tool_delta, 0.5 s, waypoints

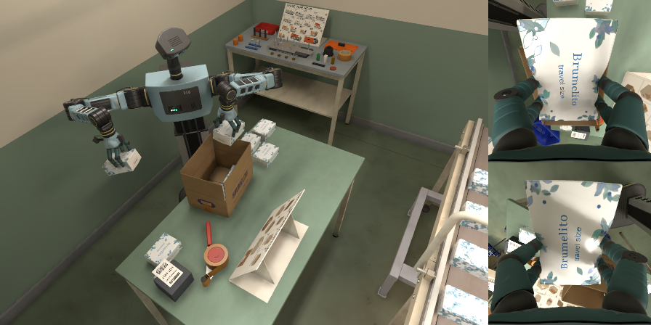R -616 989 1020, 15 98 -14, 10 12 99, 70, tips 18 -41 131, 19 45 131, -19 46 131, -19 -45 131. L -139 966 1165, -8 100 5, 87 10 -49, 69, tips 18 41 131, 19 -44 131, -19 -43 131, -19 43 131. Base. Camera 1338, -4 72 70, 100 6 0

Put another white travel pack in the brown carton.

R501500500500500500485t500503500i500494501m500496501r500504500 L441445540505499491485t500496500i500505500m500506500r500495500 B500500500
